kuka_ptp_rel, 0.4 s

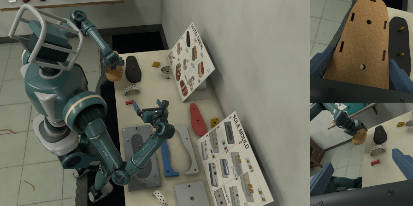R joints -3 41 43 123 -57 97 -26, 313 -292 284, 27 92 -30, 90 -35 -26, 110. L joints 95 26 -110 116 -111 103 149, 417 167 114, 29 50 -81, 86 -52 -1, 99. Torso joints 382. Base. Camera -135 -856 1251, 40 45 -80, 77 -64 2

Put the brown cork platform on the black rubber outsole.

L: PTP_REL {A1 -0.26, A2 -1.71, A3 0.47, A4 -9.13, A5 -0.77, A6 -2.36, A7 -6.69}
L: GRIP(91.8)
